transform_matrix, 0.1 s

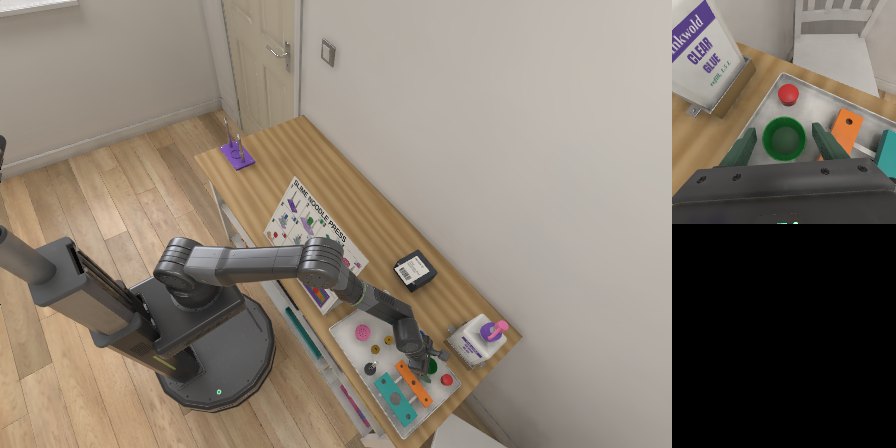R 543 -659 818, 31 -51 -80, -85 -52 0, 78. Base. Camera 73 -548 1928, 42 38 -83, 78 -61 11
matrix: 0.418 -0.855 0.308 0.543 -0.687 -0.519 -0.508 -0.659 0.594 0.001 -0.804 0.818; gripper: 0.078
base: 0.000 0.000 0.000

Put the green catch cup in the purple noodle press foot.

matrix: 0.417 -0.854 0.309 0.543 -0.686 -0.520 -0.509 -0.659 0.596 0.000 -0.803 0.819
